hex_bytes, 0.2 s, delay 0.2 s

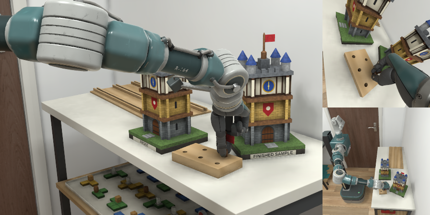R 120 397 998, 0 100 0, 23 0 97, 4, tips 15 38 125, 24 54 125, 6 61 125, -10 40 62, -21 39 56. Base. Camera 438, -1 28 96, 100 4 0

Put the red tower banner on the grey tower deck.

8068046AC800800800FFF8008008008008008008008008008008008007FE7FC7F4800800800
